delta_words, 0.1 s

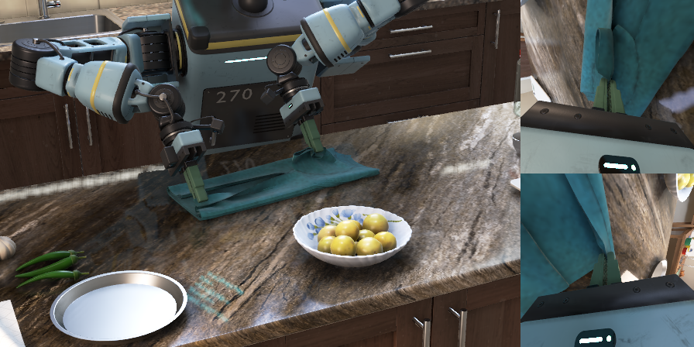R -140 641 1492, 32 75 -58, 38 -66 -65, 4. L 102 624 1705, 30 81 -51, -40 59 70, 4. Base. Camera 1536, -1 37 93, 100 3 0

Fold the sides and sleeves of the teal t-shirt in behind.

R left 1 down 2 away 2 tipnear 2 tipright 1 close 2 L left 2 down 11 away 5 tipnear 2 tipright 1 close 3 B500500500
